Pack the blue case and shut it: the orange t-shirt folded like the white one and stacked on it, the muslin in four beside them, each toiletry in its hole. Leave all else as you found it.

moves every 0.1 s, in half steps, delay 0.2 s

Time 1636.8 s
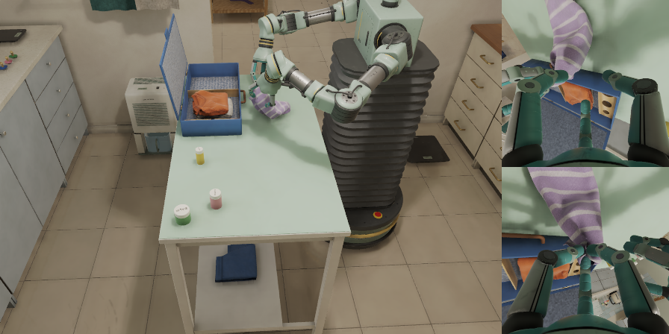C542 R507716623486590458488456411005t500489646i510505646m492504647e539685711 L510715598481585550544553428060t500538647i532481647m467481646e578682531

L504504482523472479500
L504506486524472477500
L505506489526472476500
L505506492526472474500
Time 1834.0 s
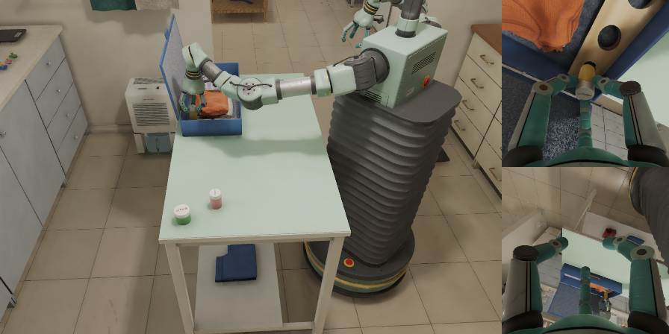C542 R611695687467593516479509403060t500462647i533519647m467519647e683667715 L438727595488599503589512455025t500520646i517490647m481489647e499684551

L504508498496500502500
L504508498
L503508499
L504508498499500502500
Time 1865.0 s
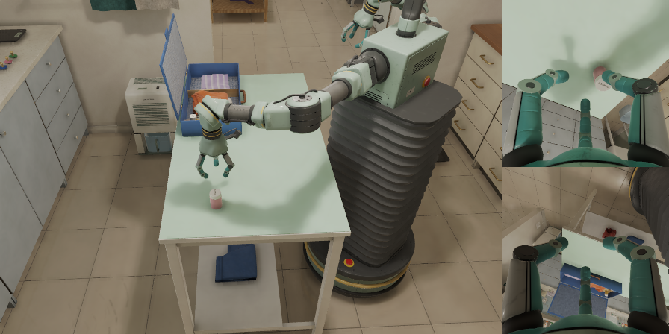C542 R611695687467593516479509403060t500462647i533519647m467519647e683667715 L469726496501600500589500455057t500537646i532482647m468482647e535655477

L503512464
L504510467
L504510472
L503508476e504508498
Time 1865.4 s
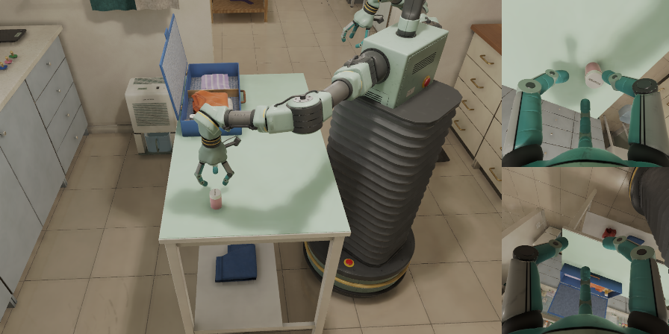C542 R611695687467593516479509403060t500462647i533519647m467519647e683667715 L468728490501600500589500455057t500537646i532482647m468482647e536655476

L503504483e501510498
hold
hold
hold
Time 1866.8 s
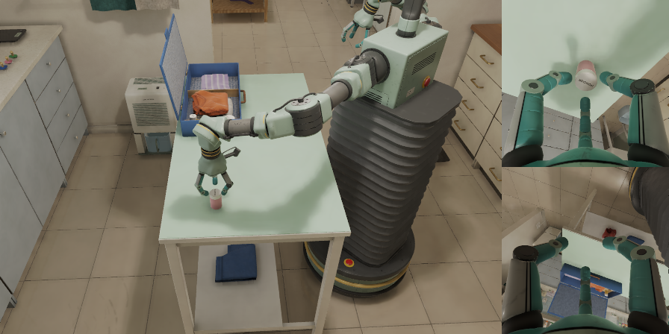C542 R611695687467593516479509403060t500462647i533519647m467519647e683667715 L468735485501600500589500455050t500534646i528484646m472484646e535657476

L503518499
L503512499
hold
hold
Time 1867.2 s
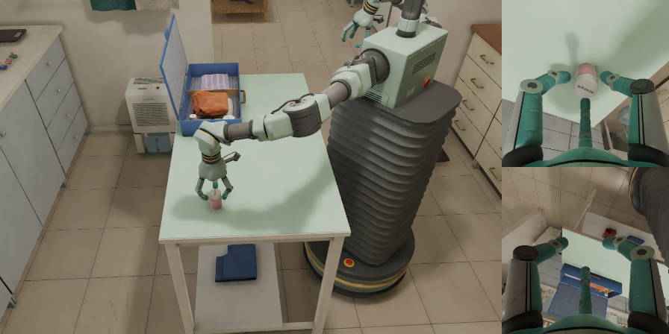C542 R611695687467593516479509403060t500462647i533519647m467519647e683667715 L468740485501600500589500455052t500534647i529483647m471483647e534658477

hold
hold
Lt500495500i496503500m504502500
hold
Lt500495500i496502500m504503500
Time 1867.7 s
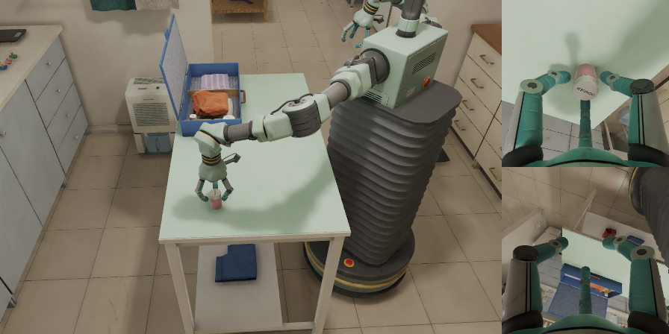C542 R611695687467593516479509403060t500462647i533519647m467519647e683667715 L468740485500600500589500455052t500534647i529483647m471483647e534658477

Lt500495500i495502500m504503500
Lt500495500i496502500m504503500
Lt500495500i496503500m504502500
Lt500500499i500501500m502501500
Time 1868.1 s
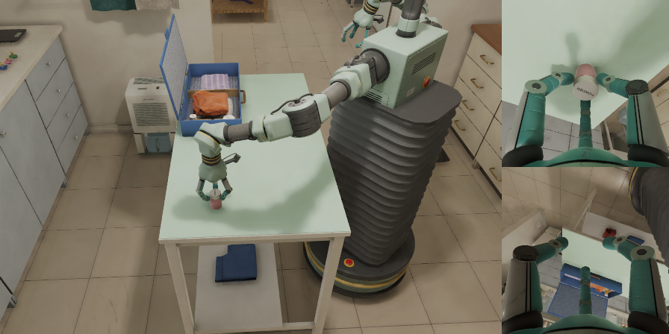C542 R611695687467593516479509403060t500462647i533519647m467519647e683667715 L468740485500600500589500455039t500527647i524486647m476486647e534658477

Lt500496498i496503498m504502498
Lt500492497i491505496m508505496
Lt500490497i488506495m511506495
hold
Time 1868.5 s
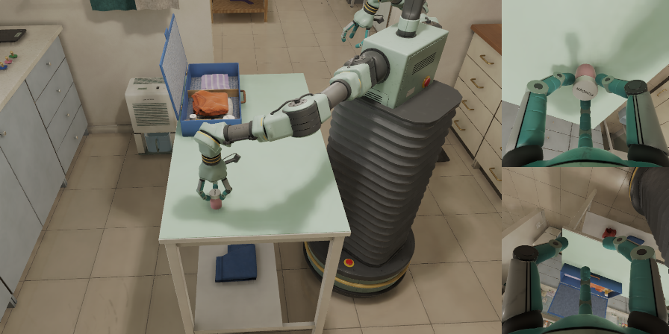C542 R611695687467593516479509403060t500462647i533519647m467519647e683667715 L468740485500600500589500455036t500526646i523487647m477487646e534658477

Lm510506496
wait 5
L503482499
L503466499
L503454499
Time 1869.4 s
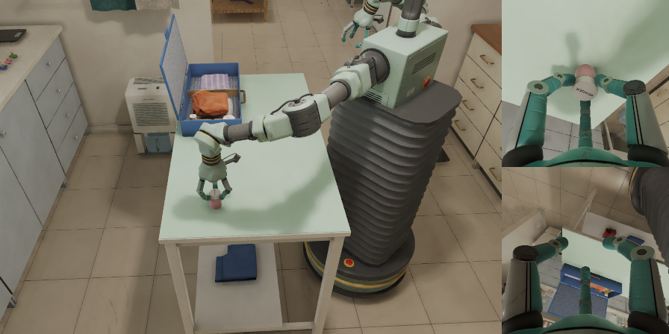C542 R611695687467593516479509403060t500462647i533519647m467519647e683667715 L468741485500600500589500455034t500524646i522487646m478487646e534658477

L503450502
L504452505
L503456511
L499458521
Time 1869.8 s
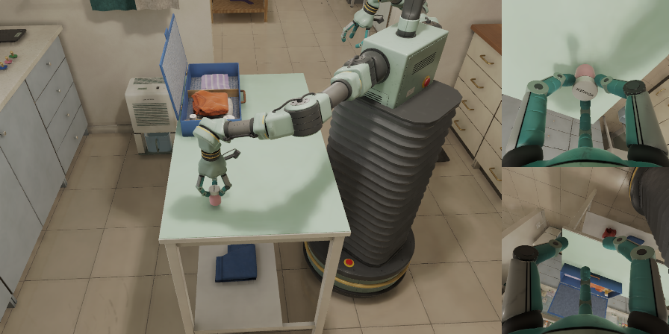C542 R611695687467593516479509403060t500462647i533519647m467519647e683667715 L468735485500600500589500455034t500524646i522487646m478487646e535657476

L497458531
L496458547
L495458561
L494460574e479504515
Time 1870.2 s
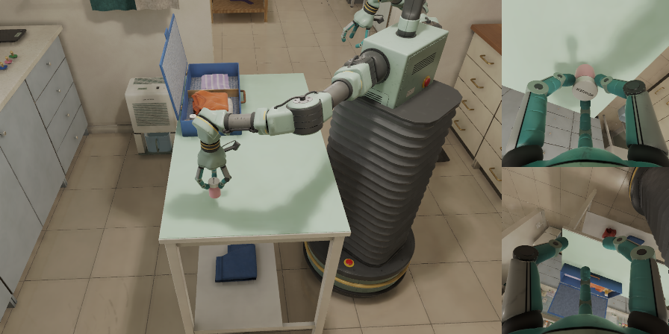C542 R611695687468593516479509403060t500462647i533519647m467519647e683667715 L468728487500600500589500455034t500524646i522487646m478487646e536655476

L492460585e474510519
L491464594e465512525
L489468597e463516529
L491474598
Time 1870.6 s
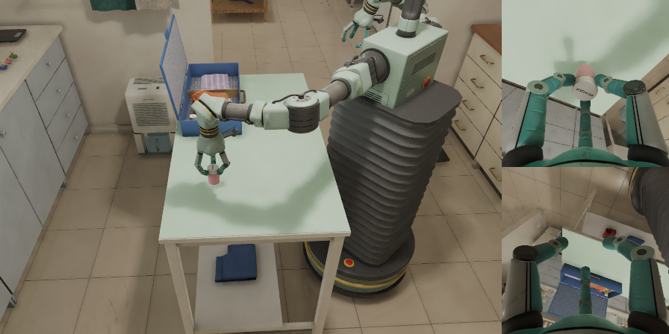C542 R611695687467593516479509403060t500462647i533519647m467519647e683667715 L466722499500600500589500455034t500524646i522487646m478487646e533655478

L489478597
L491482594
L489486592
L491488591
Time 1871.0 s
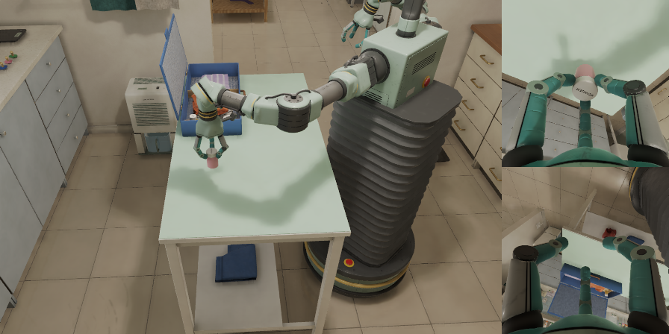C542 R611695687468593516479509403060t500462647i533519647m467519647e683667715 L464718514500600500589500455034t500524646i522487646m478487646e527658483

L489490592
L490490595
L489490597
L489490597
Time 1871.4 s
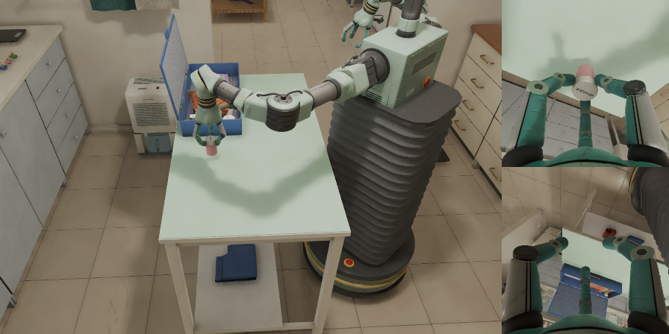C542 R611695687468593516479509403060t500462647i533519647m467519647e683667715 L462716529501600500589500455034t500524646i522487646m478487646e520662489

L489492597
L490492595
L488494594
L489494592
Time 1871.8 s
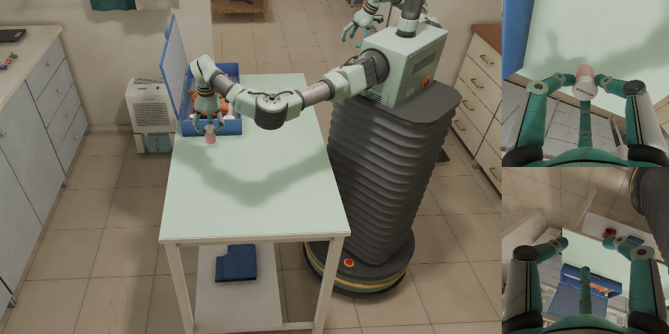C542 R611695687468593516479509403060t500462647i533519647m467519647e683667715 L460716545501600500589499455034t500524646i522487646m478487646e513667499

L489494592
L491494591
L492494589
L493496587
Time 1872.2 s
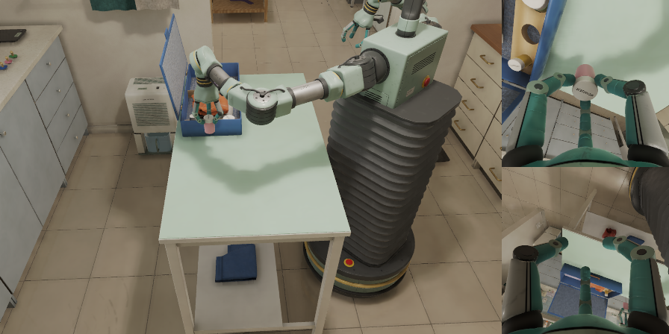C542 R611695687468593516479509403060t500462647i533519647m467519647e683667715 L458715560501600500589499455034t500524646i522487646m478487646e506670511

L494498588
L494500588
L494502586501500503500
L494504578
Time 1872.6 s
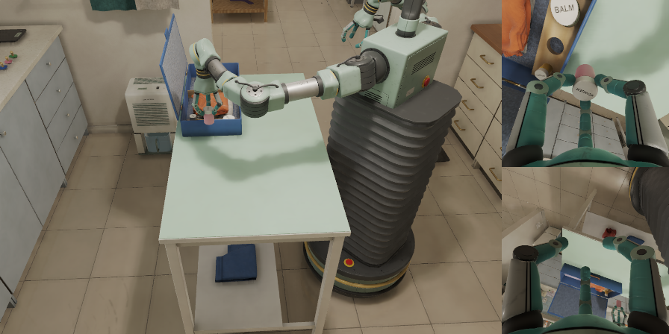C542 R611695687468593516479509403060t500462647i533519647m467519647e683667715 L456715575501600500589499455034t500524646i522487646m478487646e502672523

L495508568
L499512551
L500516538
L501526524
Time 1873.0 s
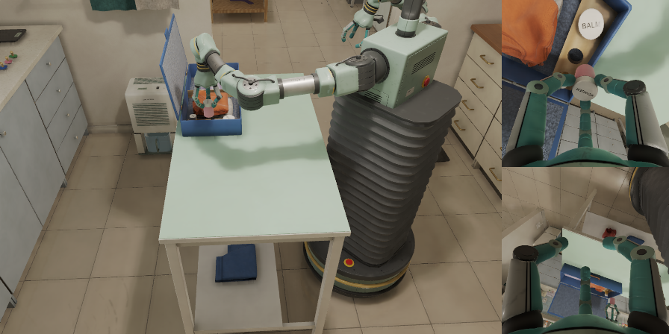C542 R611695687467593516479509403060t500462647i533519647m467519647e683667715 L455716588500600500589500455034t500524646i522487646m478487646e499673535

L501536517
L503544511
L502544508
L502532504
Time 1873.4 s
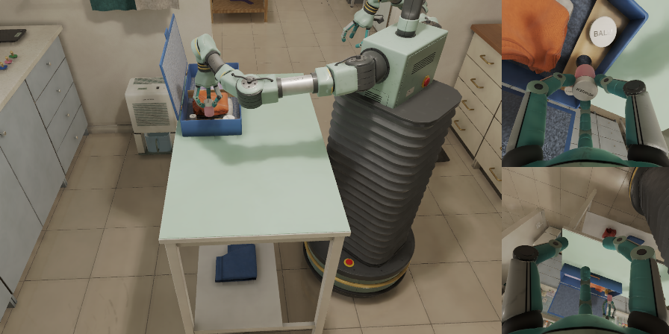C542 R611695687467593516479509403060t500462647i533519647m467519647e683667715 L454721594500600500589500455034t500524646i522487646m478487646e499675540

hold
hold
hold
hold
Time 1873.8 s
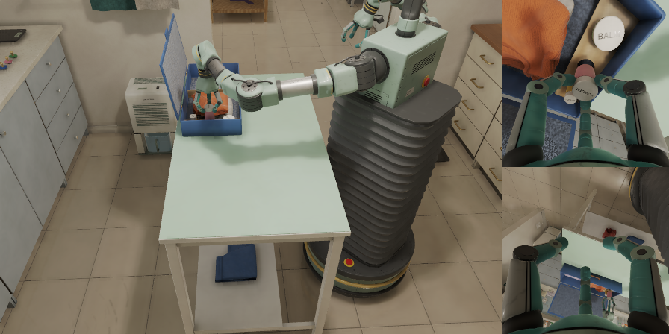C542 R611695687467593516479509403060t500462647i533519647m467519647e683667715 L454727595500600500589500455034t500524646i522487646m478487646e499679541

L503502499
L503510499
L504516500
L506516499
L506516499
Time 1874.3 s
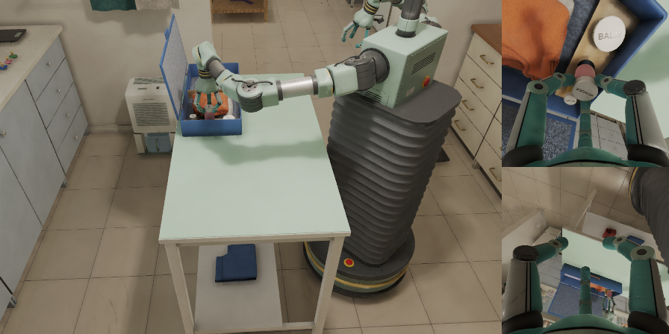C542 R611695687467593516479509403060t500462647i533519647m467519647e683667715 L454728595500600500589500455034t500524646i522487646m478487646e499679540

L504516498
hold
hold
hold
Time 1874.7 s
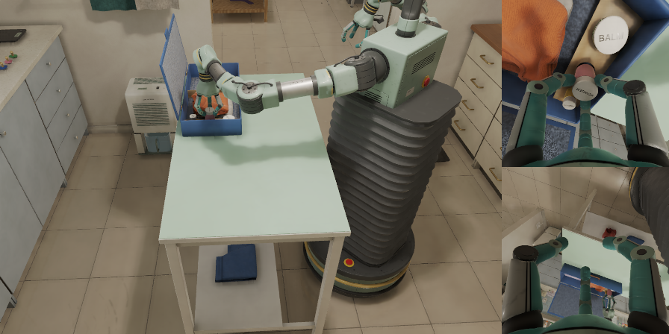C542 R611695687467593516479509403060t500462647i533519647m467519647e683667715 L455731595500600500589500455034t500524646i522487646m478487646e499681540

hold
L504500500
L504504500
L503506499
L503506499
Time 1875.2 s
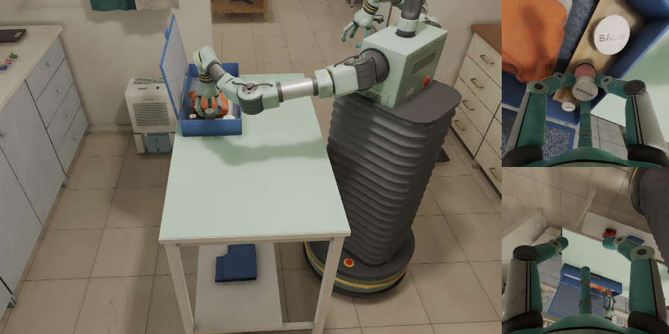C542 R611695687467593516479509403060t500462647i533519647m467519647e683667715 L455732595500600500589500455034t500524646i522487646m478487646e499681540

L503506499
L503506499
hold
hold
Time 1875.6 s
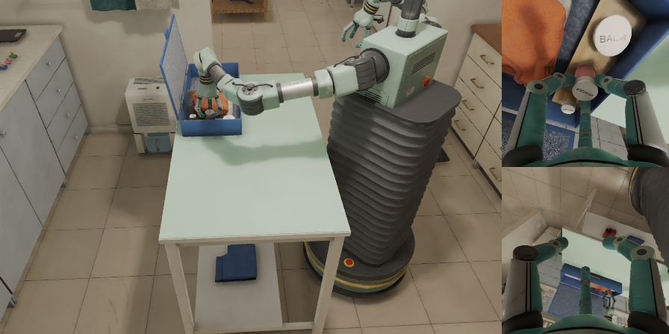C542 R611695687467593516479509403060t500462647i533519647m467519647e683667715 L455734595500600500589500455034t500524646i522487646m478487646e500682540

hold
hold
L503500499
L504504498
L503508499i490507496
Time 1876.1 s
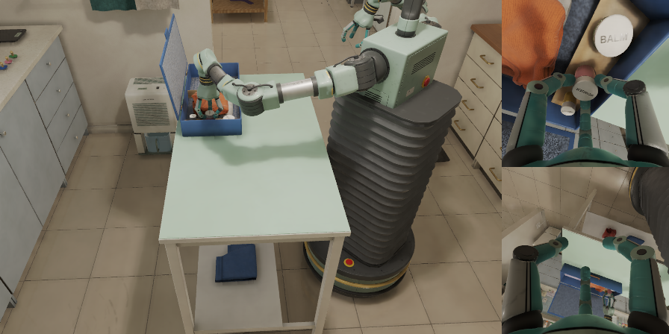C542 R611695687467593516479509403060t500462647i533519647m467519647e683667715 L455734595500600500589500455034t500524646i522487646m478487646e500682540

L503510499
L503510499
L504510498
L504508498
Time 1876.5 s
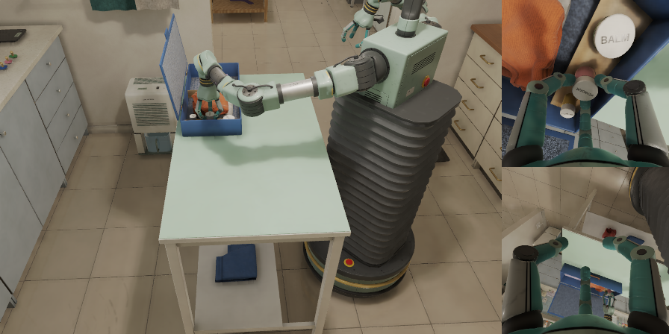C542 R611695687467593516479509403060t500462647i533519647m467519647e683667715 L455736595500600500589500455034t500524646i522487646m478487646e500683540

L503508499
L501504498500500500500
hold
hold
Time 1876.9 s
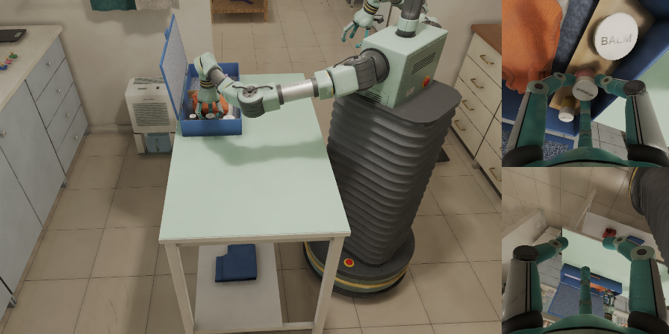C542 R611695687467593516479509403060t500462647i533519647m467519647e683667715 L455738595500600500589500455034t500524646i522487646m478487646e500684540

hold
Lt500494498i492505497m508505497
Lt500498499i497502499m503502499
Lt500501500i501500500m499500500
Lt500502500i502499500m498499500
Lt500503500i503498500m497498500
Lt500504500i504498500m497498500
Lt500504500i503498500
